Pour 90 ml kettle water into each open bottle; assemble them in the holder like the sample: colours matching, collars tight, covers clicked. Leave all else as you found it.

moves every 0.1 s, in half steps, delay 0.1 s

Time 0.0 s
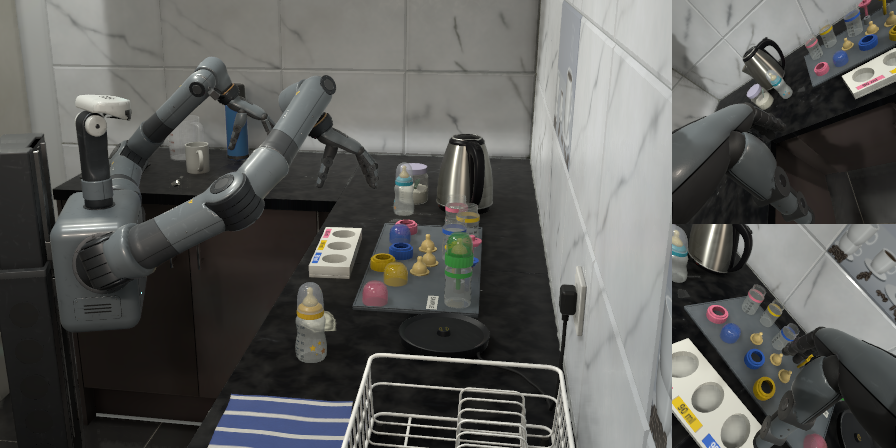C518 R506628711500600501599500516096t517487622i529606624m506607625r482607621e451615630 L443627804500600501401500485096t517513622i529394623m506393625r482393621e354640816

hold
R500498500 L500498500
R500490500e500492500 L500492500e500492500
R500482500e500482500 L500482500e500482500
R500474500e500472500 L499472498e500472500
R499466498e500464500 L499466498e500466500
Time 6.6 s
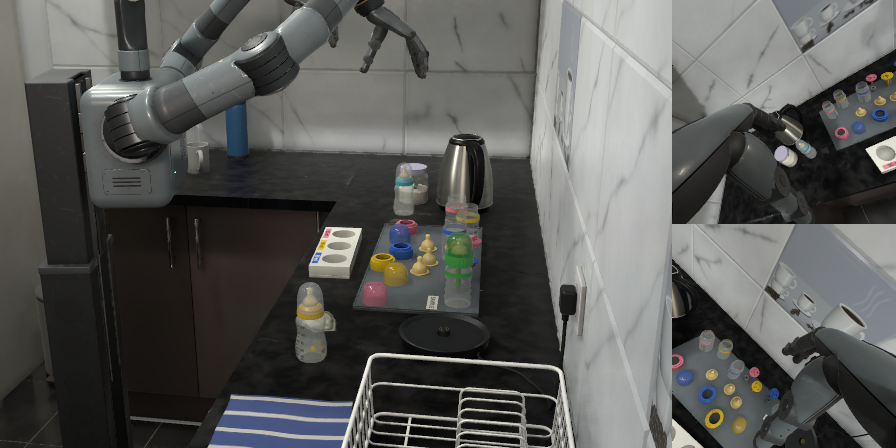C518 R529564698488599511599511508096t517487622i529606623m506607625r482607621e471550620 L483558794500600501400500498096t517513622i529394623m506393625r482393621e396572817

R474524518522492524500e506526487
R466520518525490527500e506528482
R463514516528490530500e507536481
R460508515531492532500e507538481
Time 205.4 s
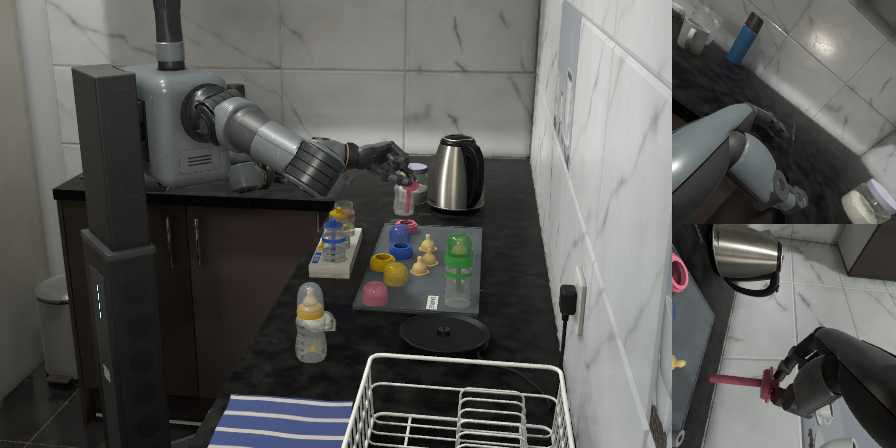C518 R539630728582544464552465578002t518534623i525559625m506545564r486542557e491607639 L474653823591525533534500406068t516496624i527412625m506411625r487460567e352650800

R426492545498502492500t501507498i499493497e514576562
R424492544500502493500m500500499r500500499e501586567
R424492544500502493500t501508498i499493498e476604573
R426492545500502493500t502509498i499492498e454612575
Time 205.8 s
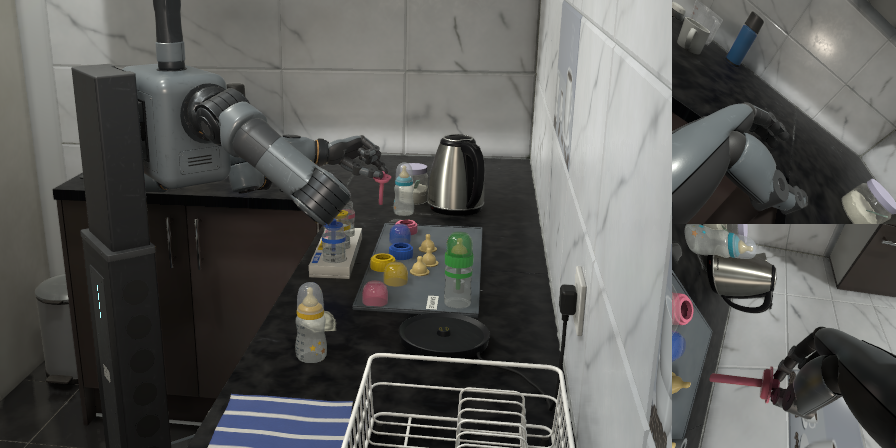C518 R522628738584539463551463577001t517534623i525559624m506545565r487542558e490627653 L474653823591525533534500406068t516496624i527412625m506411625r487460567e352650800

R425490543499502494500t502510497i499491497m500500499r500500499e439606577
R432490539499502494500i499490496e437584571
R448494529500502496500e446558554
R469498519501502497500t502507498i499492497e463534532 L502500499
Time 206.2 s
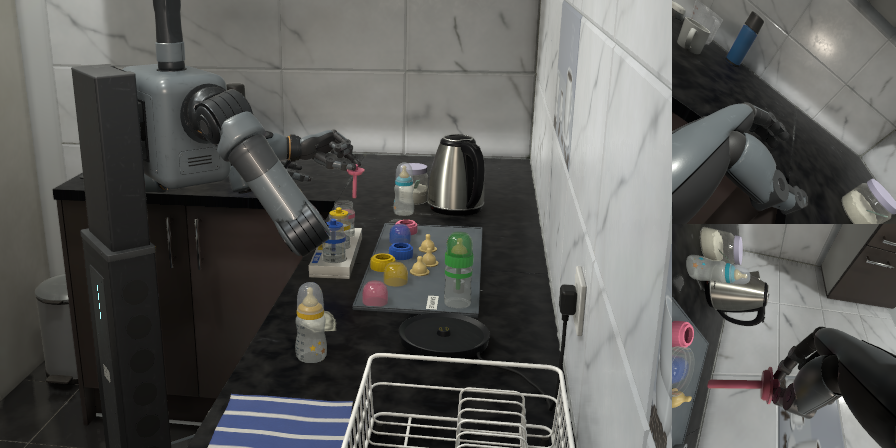C518 R507626747585535461551461577000t517535623i525558624m506545564r486542557e478645668 L473653823591525533534500406068t516496624i527412625m506411625r487460567e352650800

R488500507t503504499i500496499e484514512
Rt503503499m500500502r500500501
Rr500499502
Rt501504499m500499503
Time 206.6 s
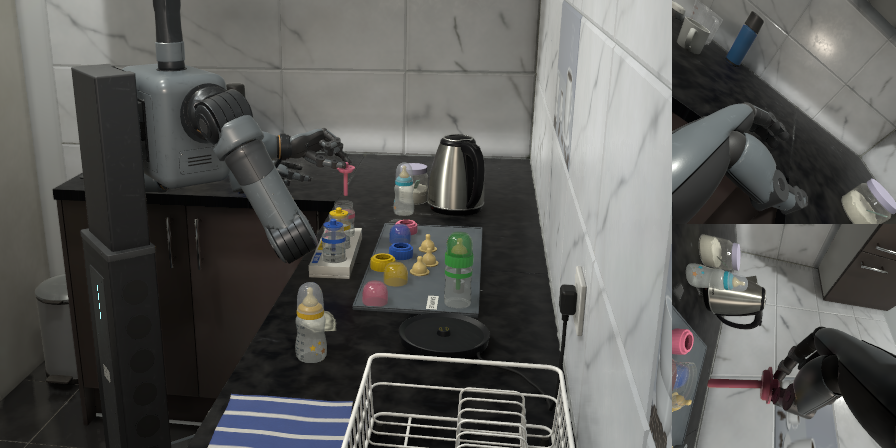C518 R504626748585535461551461576001t518534623i525559625m506545565r487542557e476647669 L474653823591525533534500406068t516496624i527412625m506411625r487460567e352650800

Rr500500502
R498502501498500501500 L498500501
R493516500490500503500e478512499
R490532499484500508500e457520495
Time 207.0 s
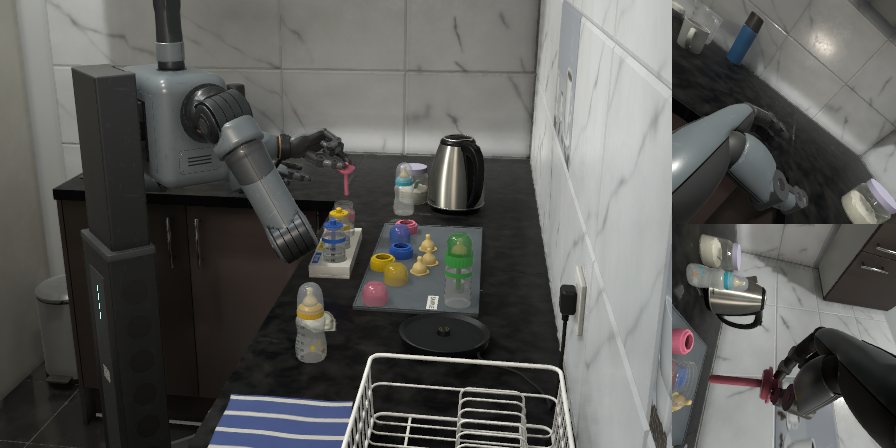C518 R504627748585535460551462577001t518534623i525559625m506544567r487542560e474648669 L474653823591525533534500406068t516496624i527412625m506411625r487460567e352650800

R492544498488500507500e450520486
R497548499e453514477
R500550500e469506476
R500550500
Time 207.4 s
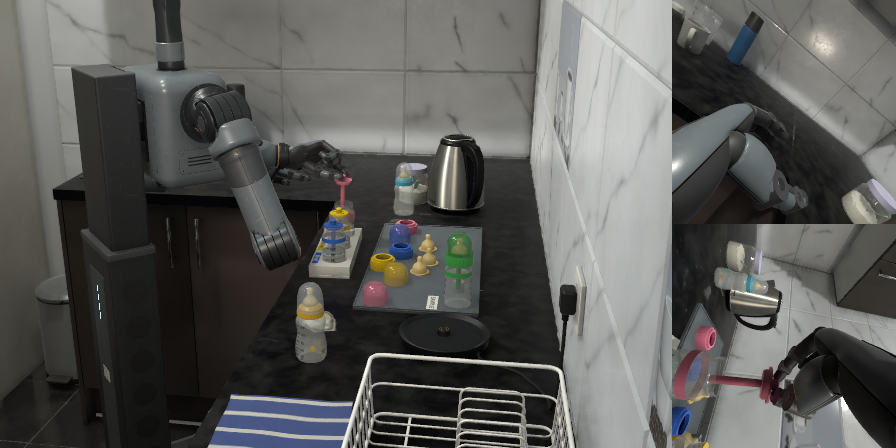C518 R502636748584535458553470579001t518534623i525559625m506544567r487542560e465651666 L474653823591525533534500406068t516496624i527412625m506411625r487460567e352649800

R500542500
R500528500
R500514500
hold
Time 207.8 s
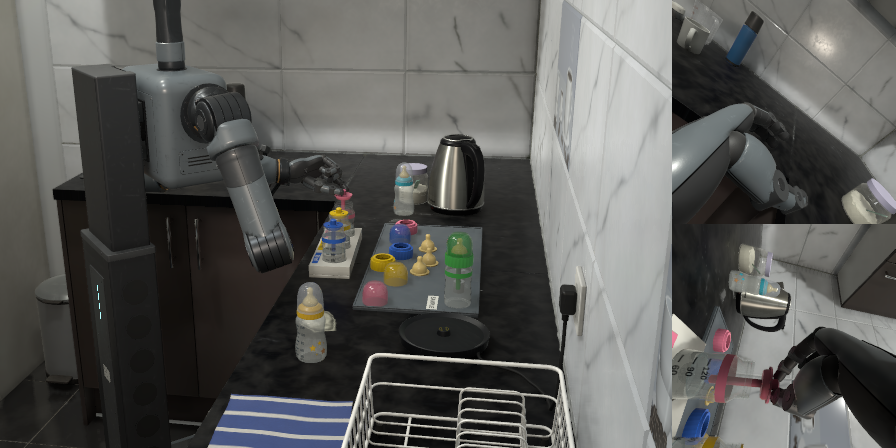C518 R502644748584535458553469579001t518534623i525559625m506544567r487542560e464650664 L474653823591525533534500406068t516496624i527412625m506411625r487460567e352649800

hold
hold
R504504502501500497500
R505510504
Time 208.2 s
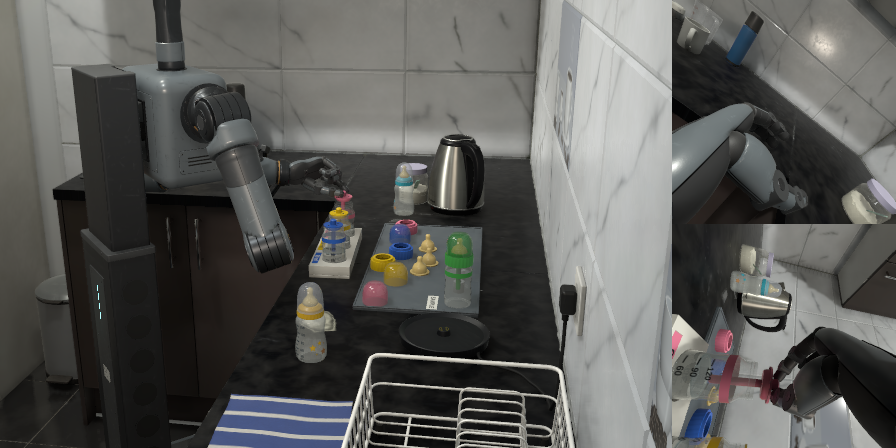C518 R503644748584534458552469579001t518534623i525559625m506544567r487542560e464650664 L474653823591525533534500406068t516496624i527412625m506411625r487460567e352649800

R503512505501500497500
R501512502
R500512500
R500510500
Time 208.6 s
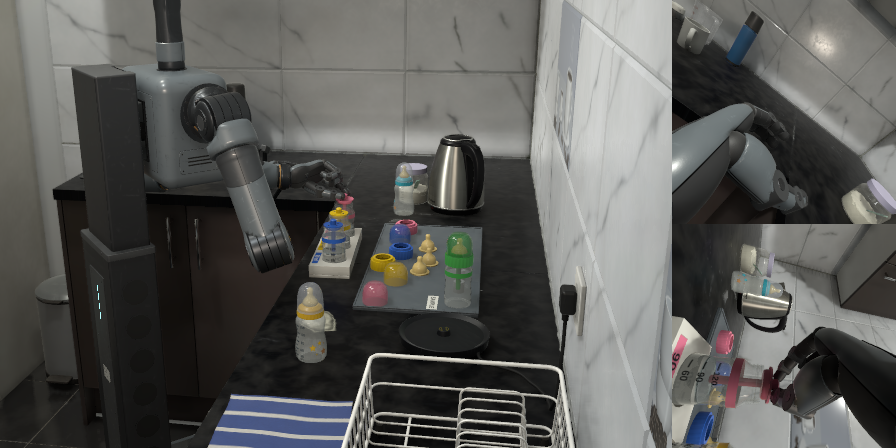C518 R503647749584533458552468579001t517534623i525559625m506544567r487542560e464650663 L474653823591525533534500406068t516496624i527412625m506411625r487460567e352649800

R500506500
hold
hold
hold
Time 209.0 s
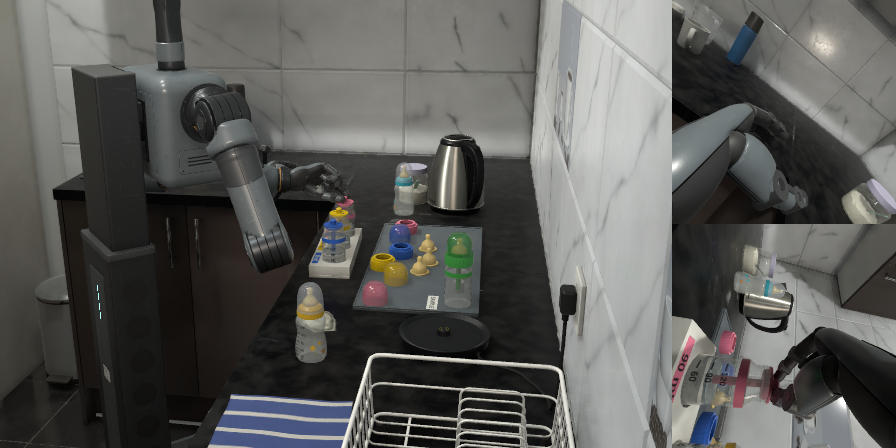C518 R503648749584533458552468579001t517534623i525559625m506544567r487542560e464650663 L474653823591525533534500406068t516496624i527412625m506411625r487460567e352649800

Rt500502499i500498499
Rt500501500i500499500
Rt500499500i500501500
Rt500498500i500502500
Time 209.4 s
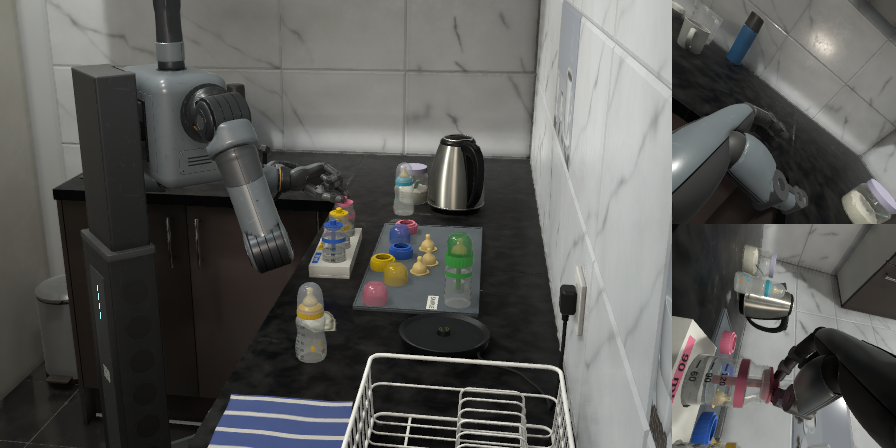C518 R503648749584533458552468579002t517533623i525559625m506544567r487542560e464650663 L474653823591525533534500406068t516496624i527412625m506411625r487460567e352649800

Rt500498500i500503500
Rt500497500i500503500
Rt500496500i500505500m500500503r500499503
Rt500496500m500500505r500499505
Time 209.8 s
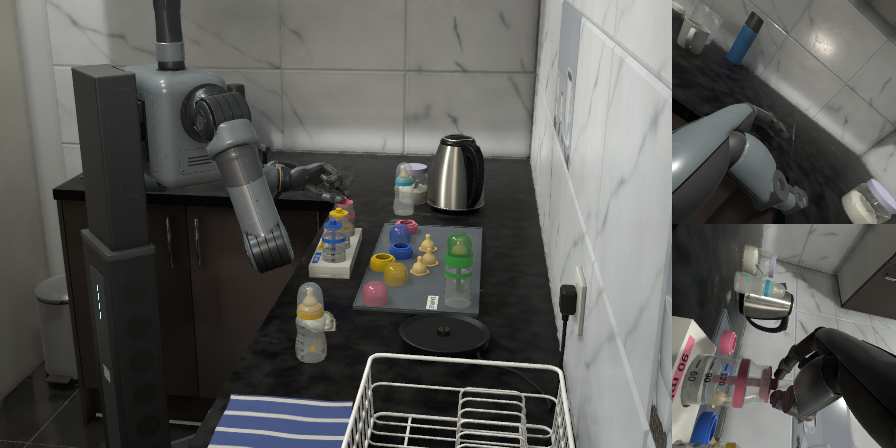C518 R503648749584533458552468579007t517530623i525563625m506544567r487542560e464650663 L474653823591525533534500406068t516496624i527412625m506411625r487460567e352649800

Rm500500506r500499505
Rr500499504
R500496500m500500503
R500492500
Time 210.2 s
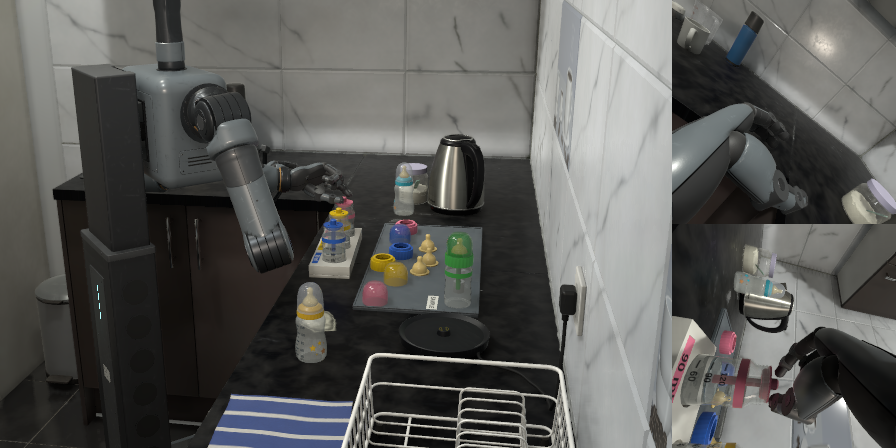C518 R503648749584533458552468579011t517527623i525566625m506544574r487540566e464650663 L474653823591525533534500406068t516496624i527412625m506411625r487460567e352649800

R500484500
R499472498
R499456498
R500442500
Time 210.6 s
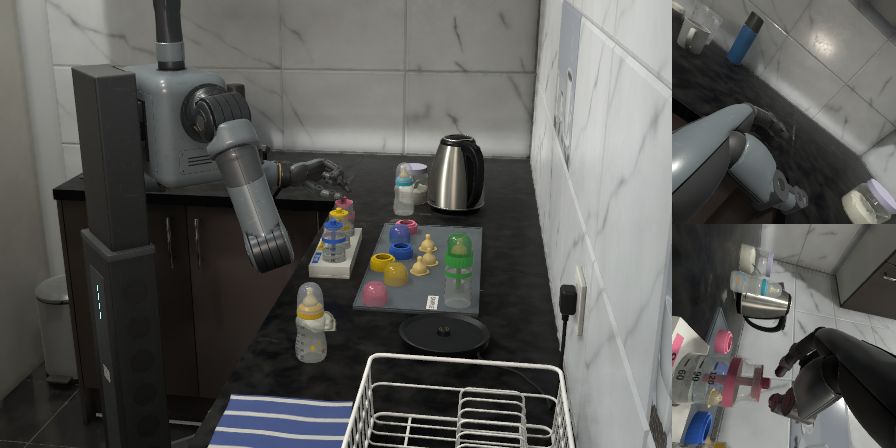C518 R503643748584534458552468579011t517527623i525566625m506544575r487540566e464651664 L474653823591525533534500406068t516496624i527412625m506411625r487460567e352649800

R500434500e516502523
R500432500
R500450500
R500476500
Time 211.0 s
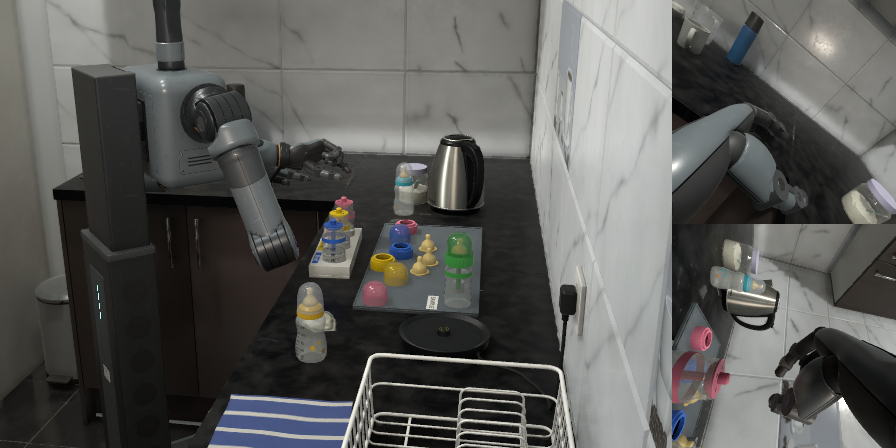C518 R503629749584534458552468579011t517527623i525566625m506544575r487540566e467651670 L474653823591525533534500406068t516496624i527412625m506411625r487460567e352649800

hold
hold
hold
hold
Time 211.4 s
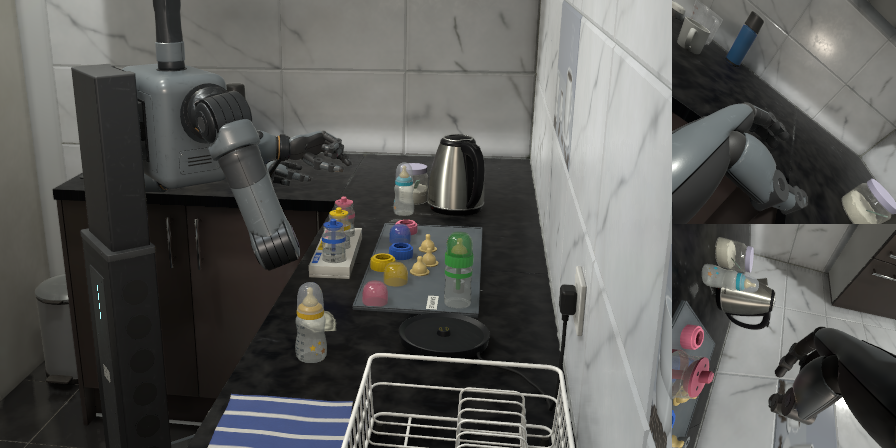C518 R503628749584534458552468579011t517527623i525566625m506544575r487540566e467651670 L474653823591525533534500406068t516496624i527412625m506411625r487460567e352649800

hold
hold
R501500502
hold
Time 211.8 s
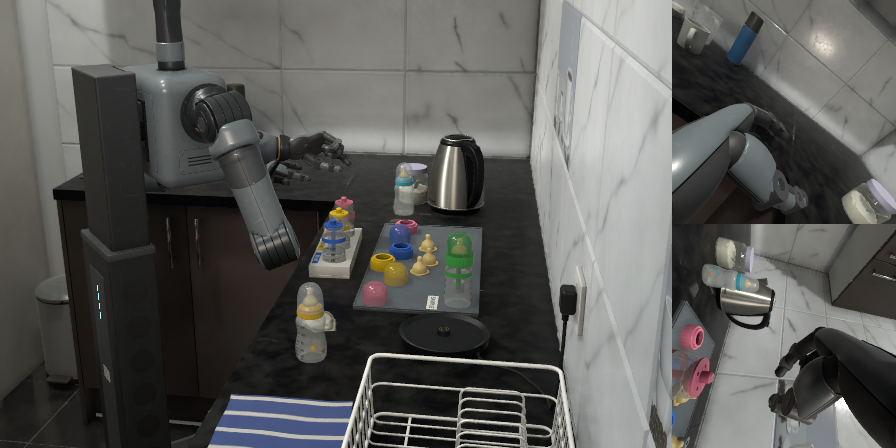C518 R503628749584534458552468579011t517527623i525566625m506544575r487540566e467651670 L474653823591525533534500406068t516496624i527412625m506411625r487460567e352649800

hold
hold
B498500495
B491500483
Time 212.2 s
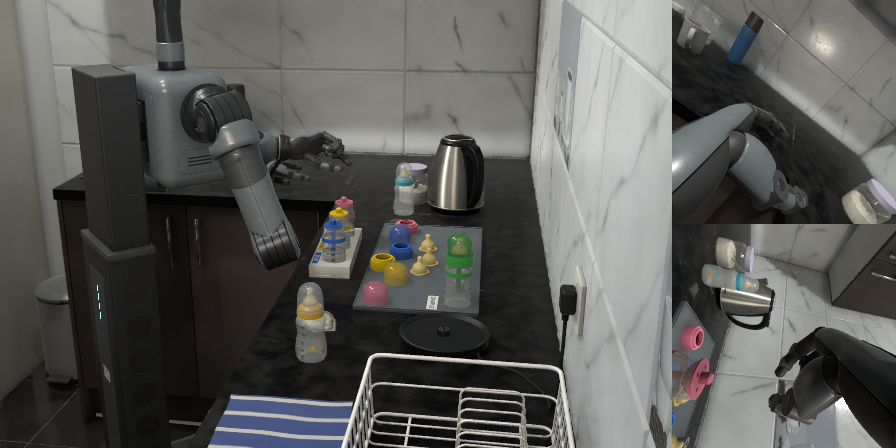C518 R503628749584534458552468579011t517527623i525566625m506544575r487540566e466651670 L474653823591525533534500406068t516496624i527412625m506411625r487460567e352649800

L499498498 B481501465
R496498493 L497496495 B472501448
B466502437
L497498495 B462503431
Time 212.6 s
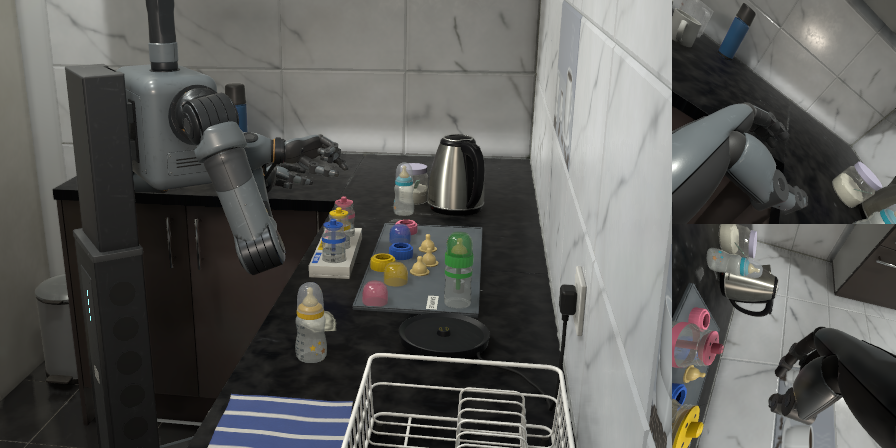C518 R498628733579534449560468573011t517527623i525566625m506544575r487540566e449651656 L476653810594525523524500403068t516496624i527412625m506411625r487460567e353650800

B462503430
R498500501 L500500500 B465502438
L501500502 B471502450
B479501463
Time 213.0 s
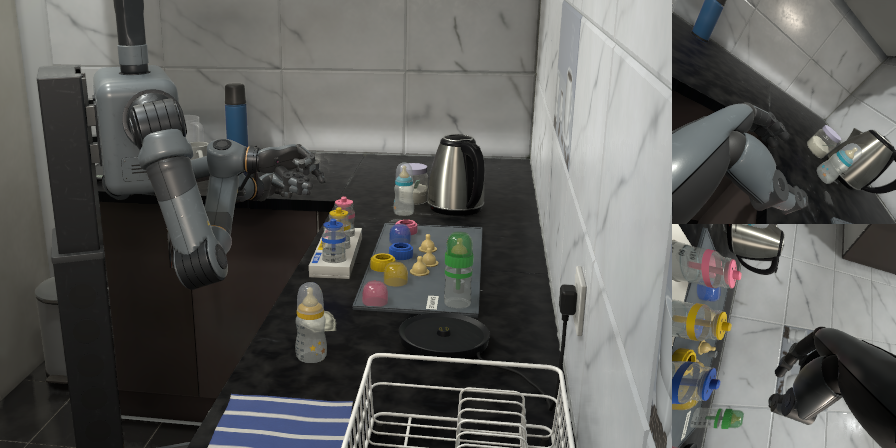C518 R483628705568534435573468560011t517527623i525566625m506544575r487540566e422651640 L477653785597525505505500400068t516496624i527412625m506411625r487460567e354650799

R504500502500500500500 L502502503 B489501480
R508502505
R506502506
L502502503
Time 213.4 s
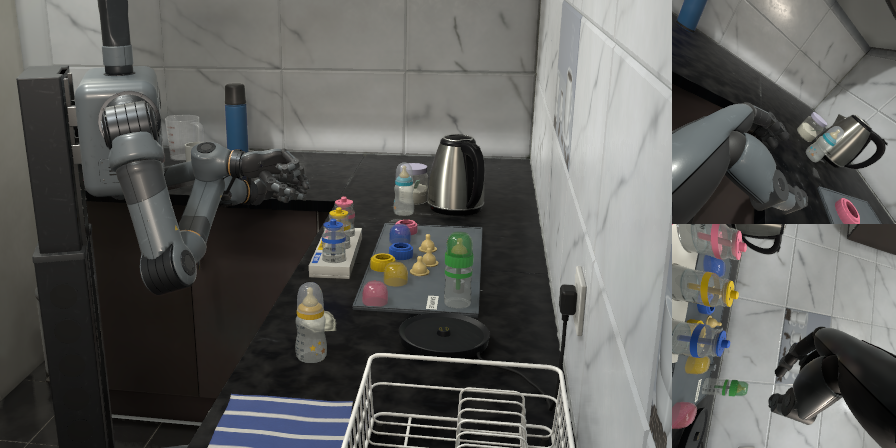C518 R478628698565534431576468556011t517527623i525566625m506544575r487540566e417651638 L476653778597525499499500400068t516496624i527412625m506411625r487460567e355650799

hold
hold
hold
hold
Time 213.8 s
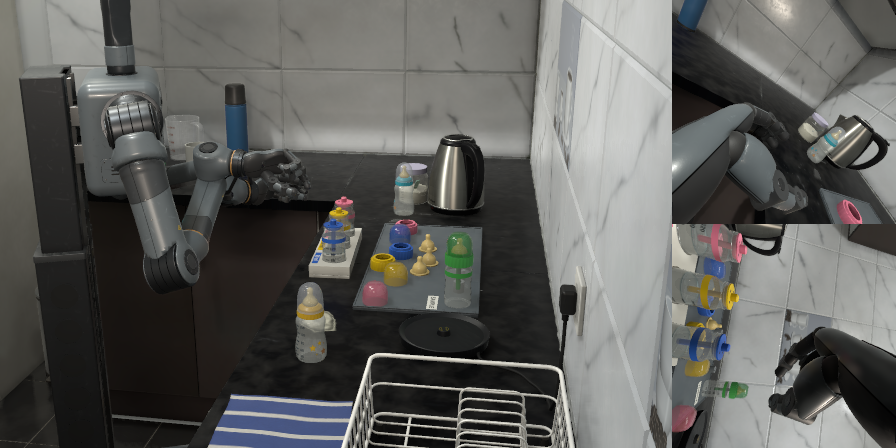C518 R478628699565534432576468556011t517527623i525566625m506544575r487540566e417651638 L476653779597525500500500400068t516496624i527412625m506411625r487460567e354649800

hold
Rt500498501i500503501m500500501
Rt500489502i501513502m500502513
Rt500475502i503527502m500513534
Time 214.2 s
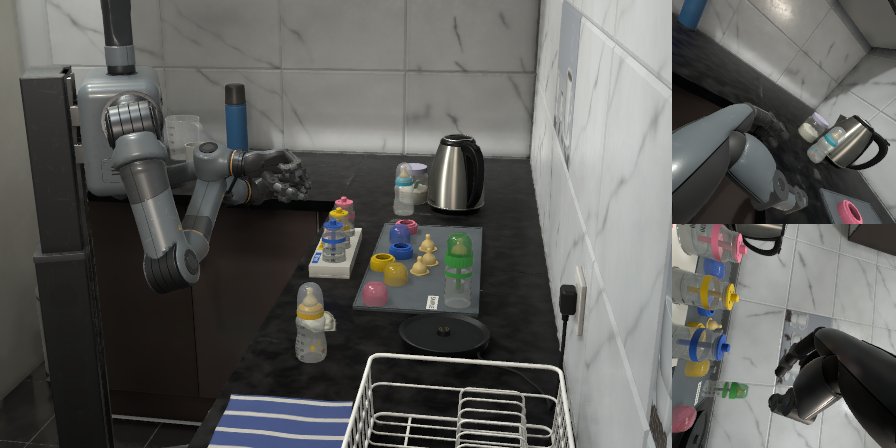C518 R478628699565534432576468556017t517524624i526571626m506543579r487540566e417651638 L476653779597525500500500400068t516496624i527412625m506411625r487460567e354649800

Rt500467499i503530499m500542545
Rt500472496i502525496m500555533
Rm500547513
Rm500526502
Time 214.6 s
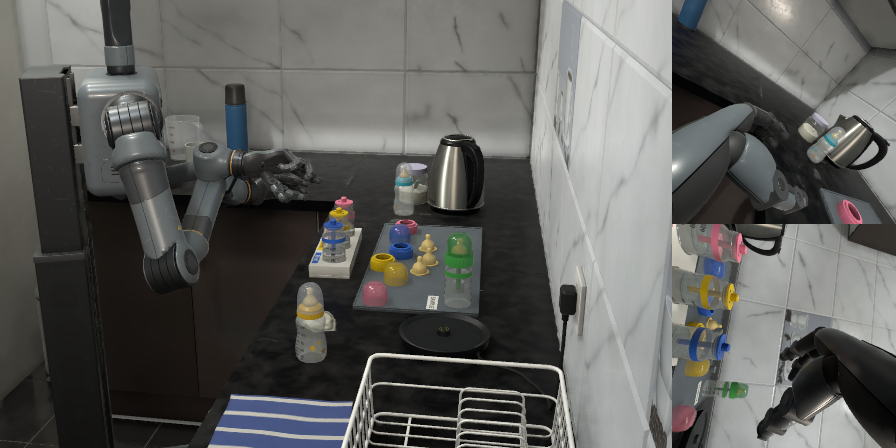C518 R479628699565534432576468556088t517491623i529602625m506590625r487540566e417651638 L476653779597525500500500400068t516496624i527412625m506411625r487460567e354649800

hold
Rm500504500
hold
hold
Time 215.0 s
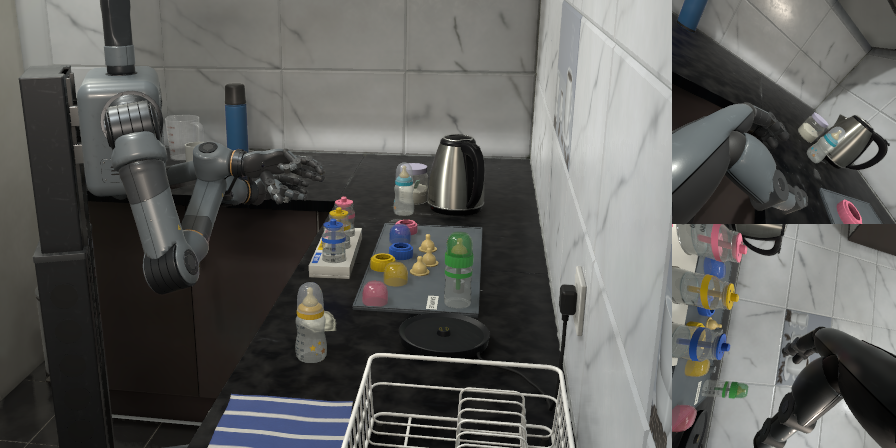C518 R478628699565534432576468556096t517488622i529606624m506607625r487540566e417651638 L476653779597525500500500400068t516496624i527412625m506411625r487460567e354649800

hold
hold
hold
hold
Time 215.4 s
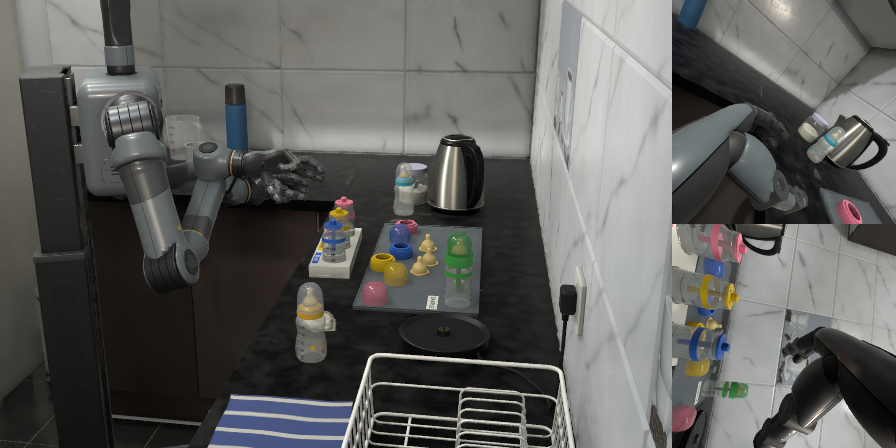C518 R478628699565534432576468556096t517487622i529606624m506607625r487540566e417651638 L476653779597525500500500400068t516496624i527412625m506411625r487460567e354649800

hold
hold
hold
hold
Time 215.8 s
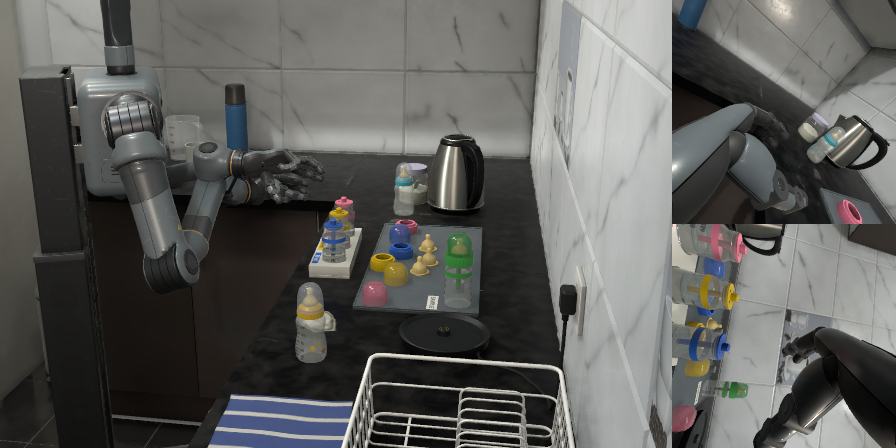C518 R478628699565534432576468556096t517487622i529606624m506607625r487540566e417651638 L476653779597525500500500400068t516496624i527412625m506411625r487460567e354649800

hold
hold
hold
hold
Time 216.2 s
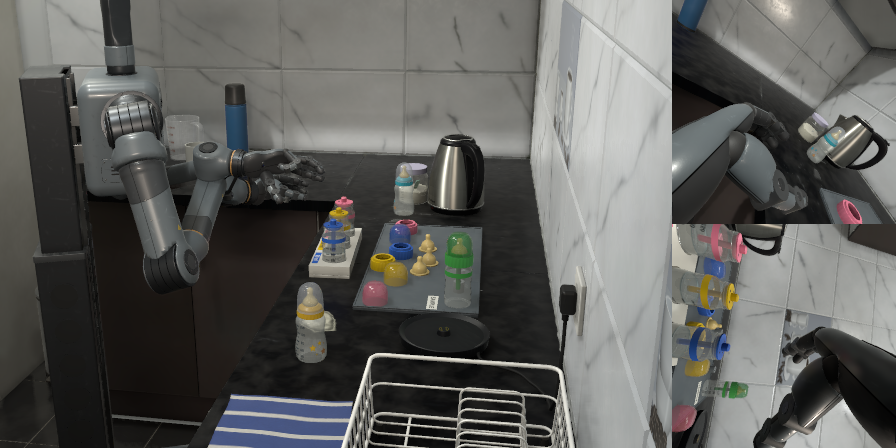C518 R478628699565534432576468556096t517487622i529606624m506607625r487540566e417651638 L476653779597525500500500400068t516496624i527412625m506411625r487460567e354649800

hold
hold
hold
hold
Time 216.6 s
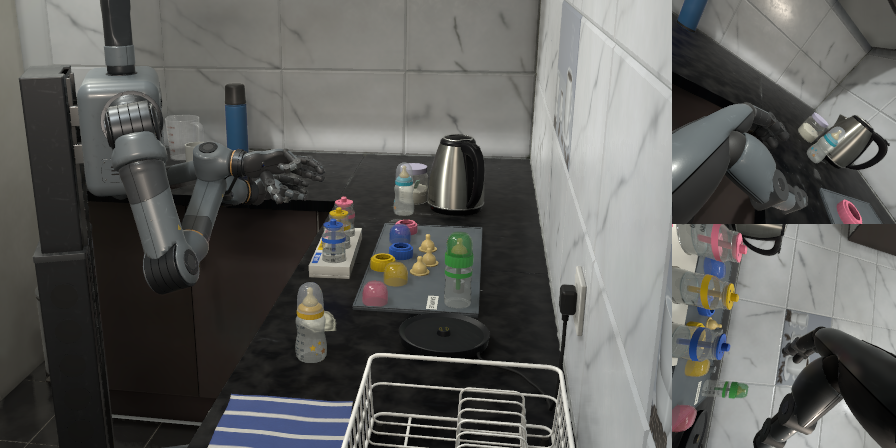C518 R478628699565534432576468556096t517487622i529606624m506607625r487540566e417651638 L476653779597525500500500400068t516496624i527412625m506411625r487460567e354649800

hold
hold
hold
hold
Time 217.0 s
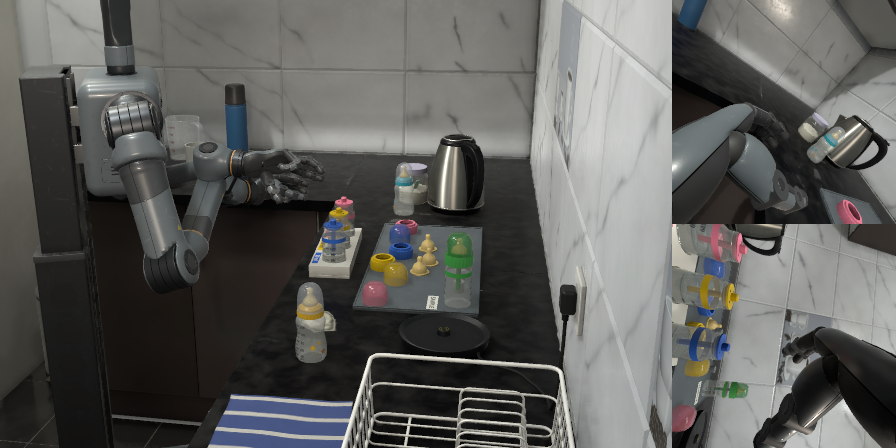C518 R478628699565534432576468556096t517487622i529606624m506607625r487540566e417651638 L476653779597525500500500400068t516496624i527412625m506411625r487460567e354649800

R523504507509500504500t500512502i500495501m500495500
R550508514519498507500t500517502i499490501m500489500
R573510521527498510500t500516501i499488501m500489500
R587514524532496514500t500512500i499488500m500489500
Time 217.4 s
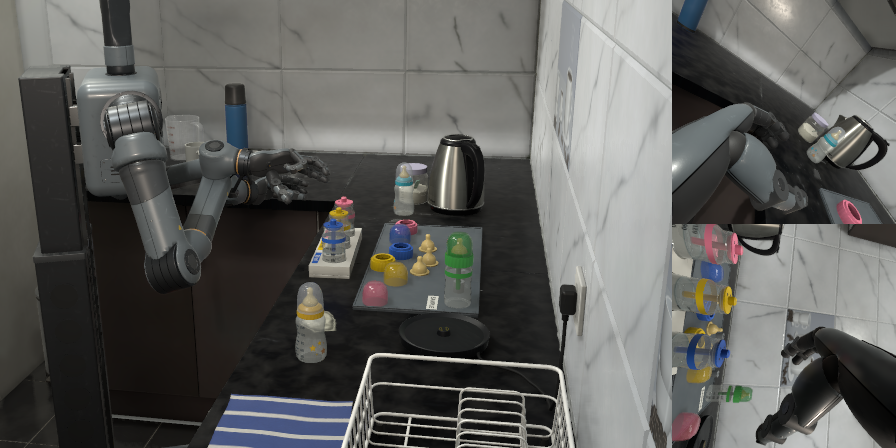C518 R485630701564542435577466554082t517500624i528597625m506599625r487540566e419652642 L476653779597525500500500400068t516496624i527412625m506411625r487460567e354649800

R593516526534496514500t500512500i499489500m500489500e527500533
R591516527534498514500t500509500i499489500m500488500e531498535
R590518530534498517500t500507500i499489500m500488500e532498541
R589520531533500520500t500502500i500501500m500500499e532496546 L501500497
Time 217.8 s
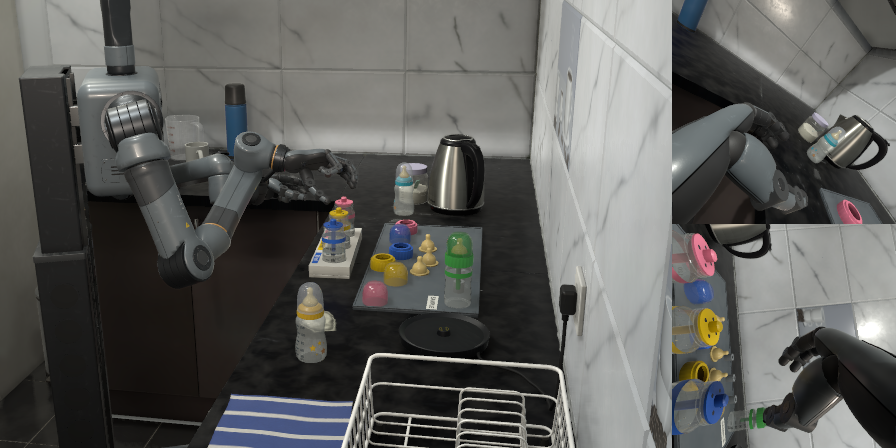C518 R505634707558563449581462545054t517514624i527583625m506585625r487540566e425652650 L476653779597525500500500400068t516496624i527412625m506411625r487460567e354650800

R589522531533500520500t500507500i500500499m500500499r500500499 L499500482500502500500
R585522533531502521500t500501500i500497500m500495500r500500501 L497500464500504500500
R580524531528502523500i500496500m500497500r500501500e549478538 L497500445500506500500
R578526532529502525500i500498500r500500501e561468524 L497498434500506500500
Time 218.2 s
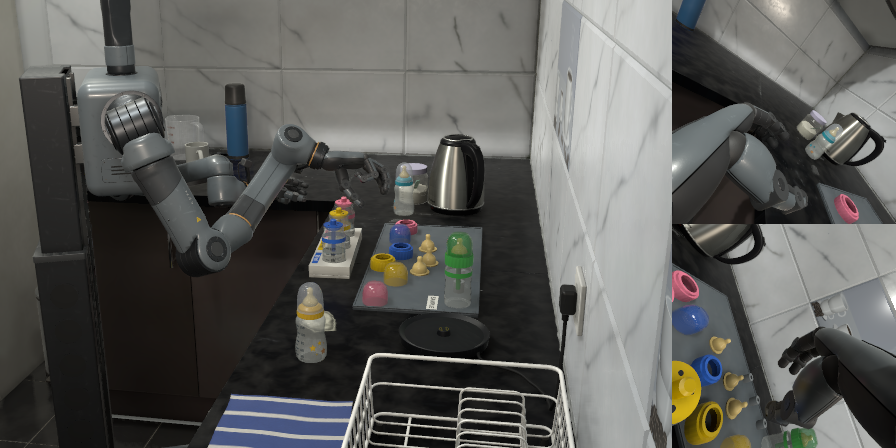C518 R523640715545582465587467535046t517518624i527579625m506580624r487540566e434649661 L476653773597525498498500400068t516496624i527412625m506411625r487460567e355651797

R576528533527504526500m500500501e566460516 L497498429500508500500
R575528532525506527500t500504500i500498500m500497500r500500499e562456521 L497500429500508500500
R574528533524506528500t500501500m500498500r500500499e560452522 L497500429500508500500
R570530535524506528500t500502500e556450527 L495500430500508500500
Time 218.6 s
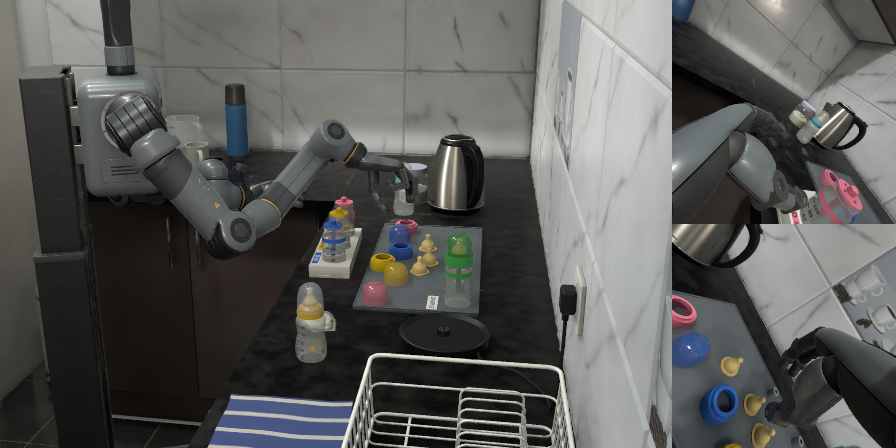C518 R539647722526594480594479526044t517518624i526578625m506579625r487540566e448639666 L475653758596526493493500400068t516496624i527412625m506411625r487460567e359654790

R567530534524506528500t500498500m500498500r500500501e556444527 L495500430500508500500
R562530533522506529500e549442531 L497500429500508500500
R546530521517504520500m500499500e530458526 L497500429499508498500
R527532514511502510500e516476511 L496500432499508498500
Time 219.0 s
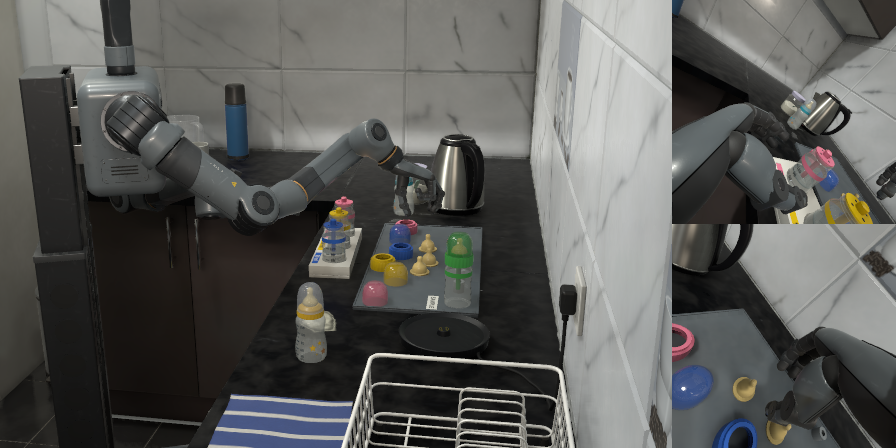C518 R551654730505600495598496520044t517517624i526577625m506577625r487540567e458628672 L475653742596526487487500401068t516496624i527412625m506411625r487460567e362656783

R517534509506500506500e512482500 L495500445500506500500
R513530506506502506500e511486503 L497498460500504500500
R509518504 L499500479
R504508502 L500500496500502500500
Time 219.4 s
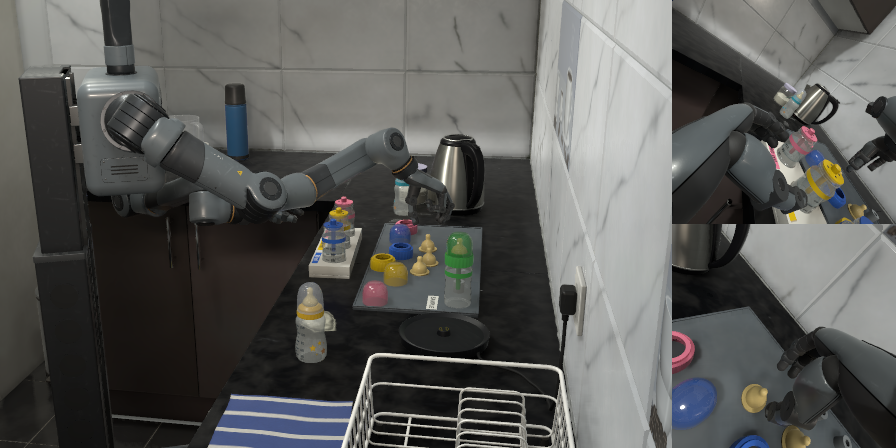C518 R555660732500600500598500518044t517517624i526577625m506577625r487540567e460625673 L474653732595525484484500401068t516496624i527412625m506411625r487460567e365657779

hold
R498498501
hold
hold
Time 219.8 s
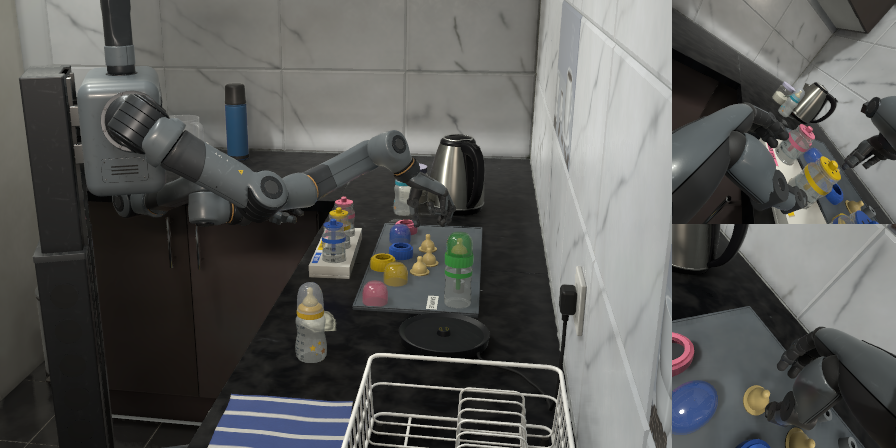C518 R555661732500600500598500518044t517517624i526577625m506577625r487540567e460625673 L474653732595525483483500401068t516496624i527412625m506411625r487460567e364657779

Re506494491
Re517482474
R498500501e524470462 L500500500
Re526464461
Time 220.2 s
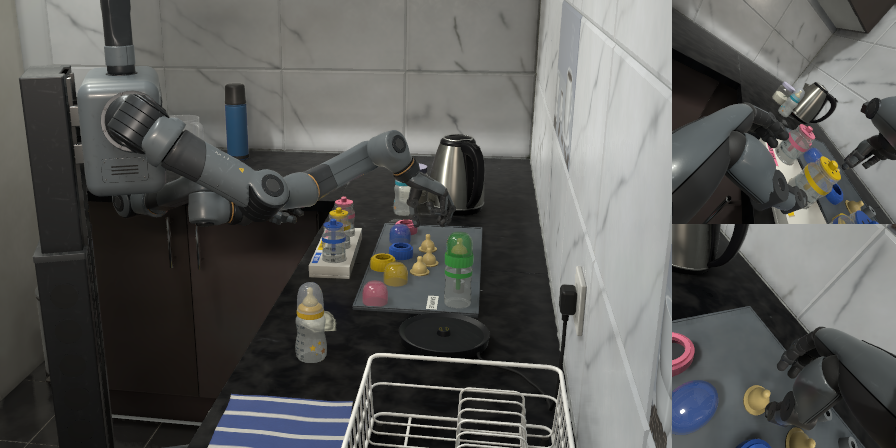C518 R555661732501600500598499518044t517517624i526577625m506577625r487540567e463622668 L474653732595525483483500401068t516496624i527412625m506411625r487460567e364657779

R499502498501498502500e525460464
Re525454468
R498500501e524452474
R497500499e520452476
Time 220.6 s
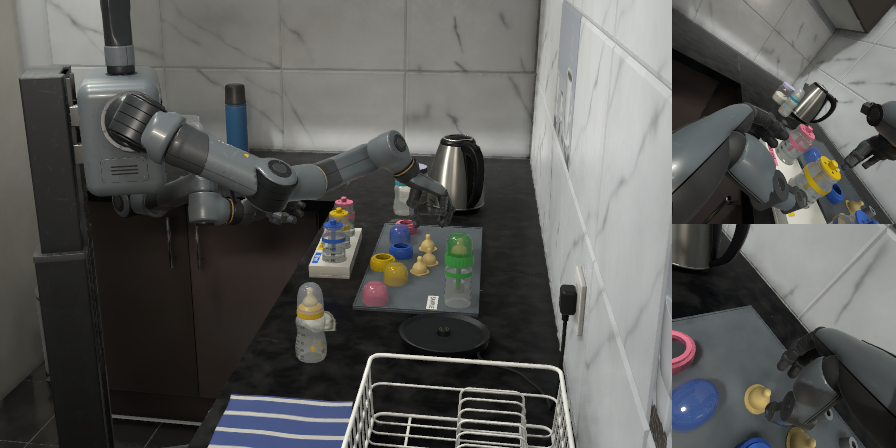C518 R555661732500600500598500519044t517517624i526577625m506577625r487540567e468612661 L474653732595525483483500401068t516496624i527412625m506411625r487460567e365657779

R497502499499500503500e520446483
Re517446490
R499500498e514456492
Re507476496
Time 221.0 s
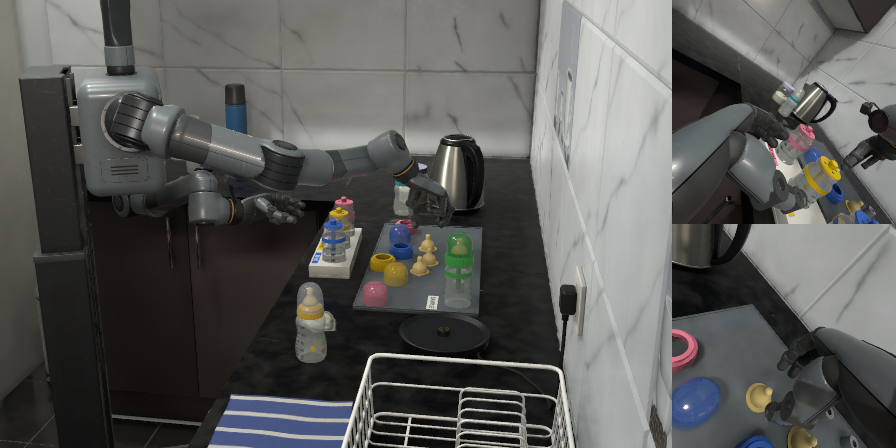C518 R555661732500600500598500519044t517516624i526577625m506577625r487540567e472602658 L474653732595525483483500401068t516496624i527412625m506411625r487460567e365657779

hold
hold
hold
R504530502
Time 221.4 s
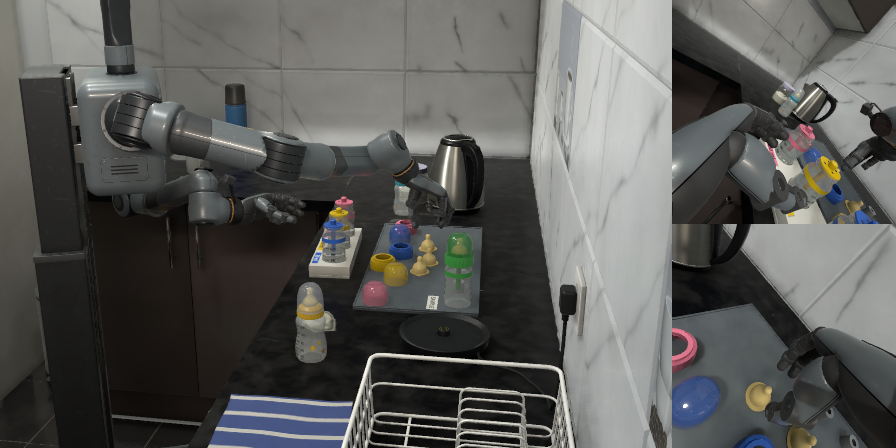C518 R555661732500600500598500519044t517516624i526577625m506577625r487540567e472601658 L474653731595525483483500401068t516496624i527412625m506411625r487460567e365657779

R506560506
R503562505
R502546503
R500530500
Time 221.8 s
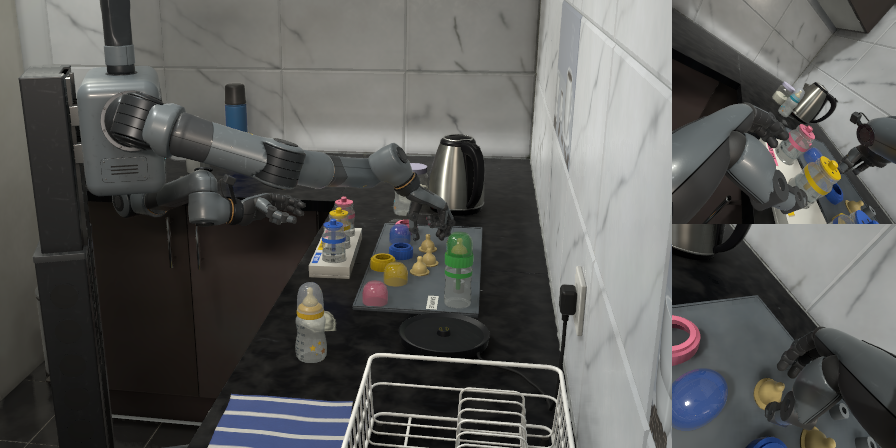C518 R556671733499600500598501519044t517516624i526577625m506577625r487540567e470606663 L474653732595525483483500401068t516496624i527412625m506411625r487460567e364657779

R499520498
hold
hold
hold
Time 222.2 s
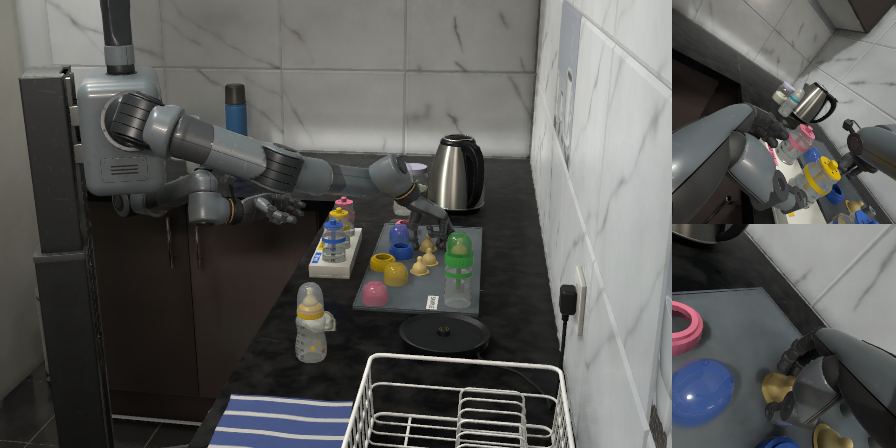C518 R556675733500600500598500519044t517516624i526577625m506577625r487540567e470607664 L474653731595525483483500401068t516496624i527412625m506411625r487460567e364657779

hold
hold
R500498500
hold
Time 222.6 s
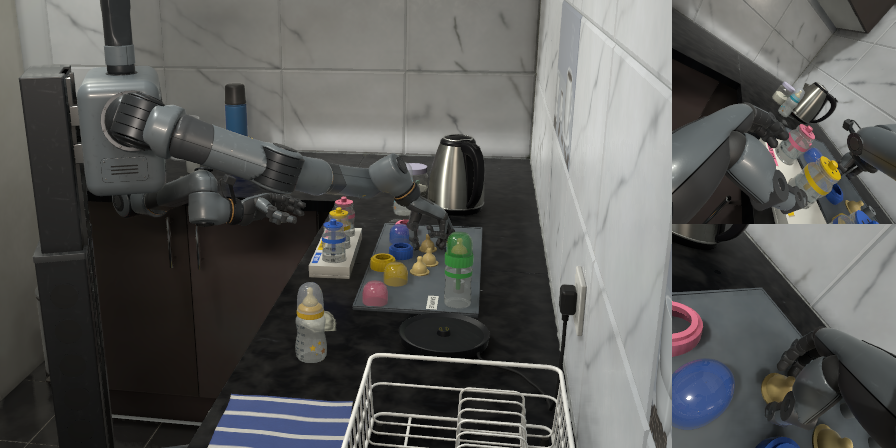C518 R556675733500600500598500519044t517516624i526577625m506577625r487540567e470607664 L474653732595525483483500401068t516496624i527412625m506411625r487460567e364657779

hold
hold
Rt500505500i500495500m500495500
hold
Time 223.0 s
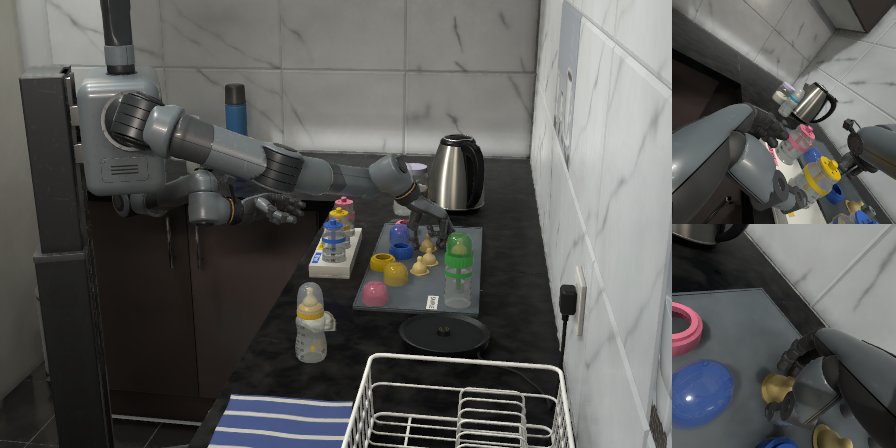C518 R556675733500600500598500519042t517517624i526575625m506576625r487540567e470607664 L474653732595525483483500401068t516496624i527412625m506411625r487460567e364657779

Rt500505500i500495500m500495500
Rt500504500i500495500m500495500
Rt500504500i500495500m500495500
Rt500504500i500495500m500495500
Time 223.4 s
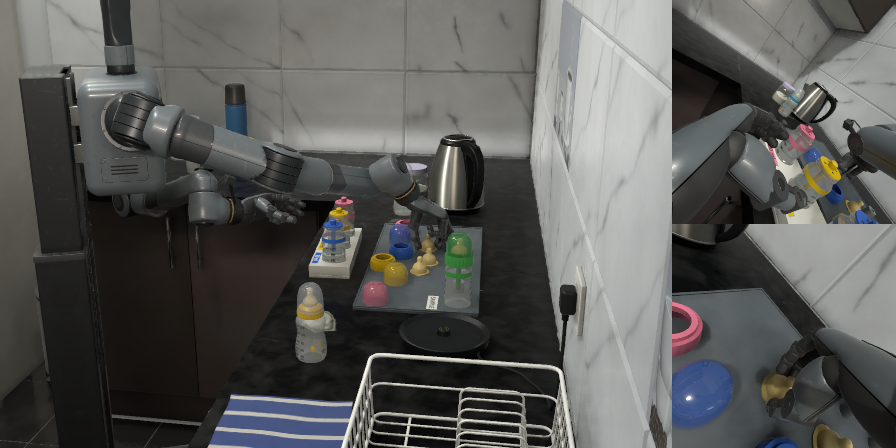C518 R556675733500600500598500519031t517522624i526569625m506570625r487540567e470607664 L474653732595525483483500401068t516496624i527412625m506411625r487460567e364657779

Rt500500499i500495500m500500499
Rt500503499i500499499m500498499
Rt501508499i500498499m500497499r500500498
Rt501508499r500500497
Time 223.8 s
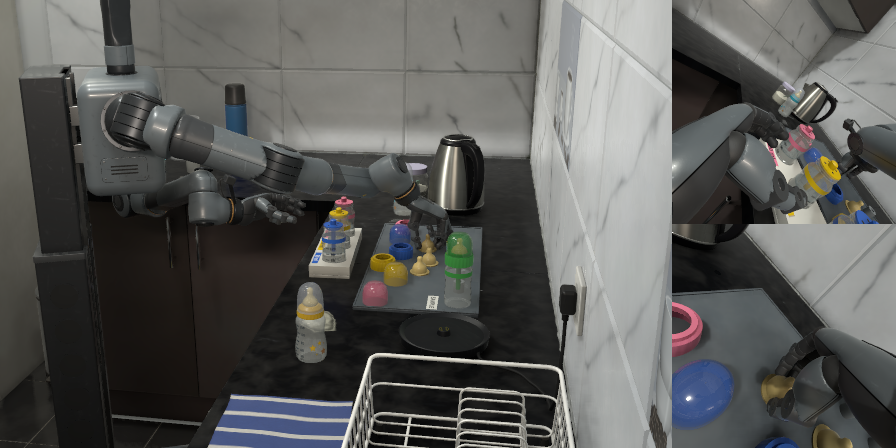C518 R556675733500600500598500519029t517522623i525567625m506569624r487540567e470607664 L474653732595525483483500401068t516496624i527412625m506411625r487460567e364657779

R500496500r500500497
R500486500t500506499m500496499r500500497
R495472503r500500497
R487456506500502500500r500500497e507476481
